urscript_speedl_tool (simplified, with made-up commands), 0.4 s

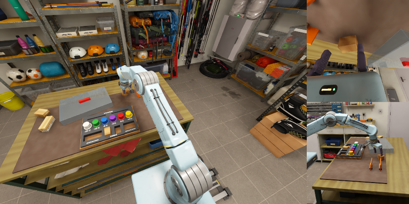R -236 596 707, -18 98 11, -49 1 -87, 72. Base. Camera 672, 0 71 70, 100 0 0

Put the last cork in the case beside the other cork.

speedl(in_tool([-0.034, -0.007, 0.027, 0.00, 0.00, 0.00]), a=5)
rq_move(11)
set_base([0.000, 0.000, 0.000])
